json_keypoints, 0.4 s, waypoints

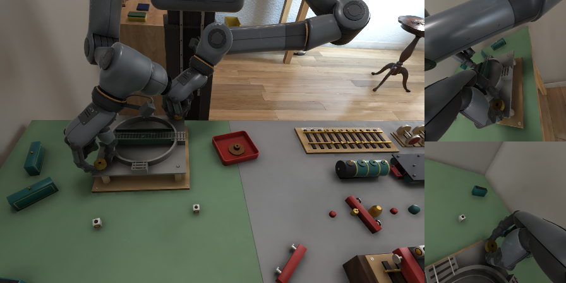R 530 -271 79, 0 -1 -100, 48 -88 1, 12, tips 17 27 124, 25 65 125, 6 45 63, -14 43 56. L 377 -83 80, 1 0 -100, -49 87 0, 8, tips 15 -29 123, 25 -63 125, 6 -45 64, -14 -42 57. Base. Camera 903 -113 510, -68 18 -71, 17 98 9
{"right": {"points": [530.1, -270.3, 199.4, 522.2, -257.1, 79.3, 537.4, -285.1, 79.4], "thumb": [17.0, 26.6, 123.9], "index": [25.2, 65.3, 124.7], "middle": [5.6, 44.7, 63.4], "ring": [-13.6, 43.2, 56.3]}, "left": {"points": [375.5, -83.4, 199.6, 370.0, -70.8, 79.6, 383.9, -95.5, 79.7], "thumb": [15.1, -29.2, 123.4], "index": [25.0, -63.1, 124.8], "middle": [5.6, -45.0, 63.6], "ring": [-13.5, -42.3, 56.7]}, "base": [0.0, 0.0, 0.000]}

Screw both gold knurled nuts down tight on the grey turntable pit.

{"right": {"points": [532.2, -271.4, 198.8, 516.2, -262.8, 78.8, 548.4, -280.2, 78.8], "thumb": [16.9, 22.7, 123.9], "index": [25.3, 68.8, 124.7], "middle": [5.6, 44.2, 66.4], "ring": [-13.6, 42.3, 58.3]}, "left": {"points": [374.3, -86.0, 199.0, 376.3, -75.6, 79.1, 374.9, -95.5, 79.0], "thumb": [19.2, -44.8, 118.9], "index": [24.0, -49.2, 119.8], "middle": [5.6, -44.0, 64.7], "ring": [-13.3, -42.0, 56.8]}, "base": [0.0, 0.0, -0.001]}
